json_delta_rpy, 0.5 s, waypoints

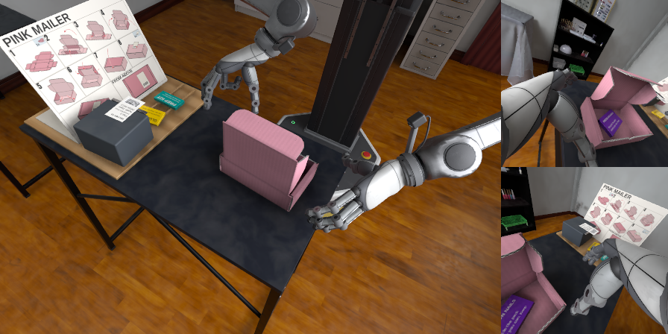R 588 -142 841, 29 12 -95, 39 -92 1, 95, tips 10 -5 134, 26 107 136, 7 107 136, -11 43 71. L 648 122 816, -3 -85 -53, -100 0 5, 104, tips 6 39 115, 25 -143 112, 6 -143 112, -11 -143 108. Base. Camera 1060 160 1308, -57 -28 -78, -52 85 7

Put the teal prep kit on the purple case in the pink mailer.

{"right": {"position": {"x": -1.1, "y": -205.4, "z": -26.6}, "rotation": {"roll": -3.1, "pitch": 5.5, "yaw": -22.7}, "thumb": {"thumb_x": 0.0, "thumb_y": -0.1, "thumb_z": 0.0}, "index": {"index_x": -0.1, "index_y": 0.7, "index_z": -0.1}, "middle": {"middle_x": -0.1, "middle_y": 0.3, "middle_z": 0.0}, "ring": {"ring_x": 0.0, "ring_y": -0.1, "ring_z": -0.6}}, "left": {"position": {"x": 0.1, "y": -0.5, "z": -0.2}, "thumb": {"thumb_x": -0.1, "thumb_y": -0.8, "thumb_z": 0.8}, "index": {"index_x": -0.1, "index_y": 0.0, "index_z": -0.1}, "middle": {"middle_x": -0.4, "middle_y": 0.8, "middle_z": 0.6}, "ring": {"ring_x": 0.5, "ring_y": 0.7, "ring_z": 0.5}}, "base": {"forward": 0.1, "left": 0.0, "turn_left": 0.0}}
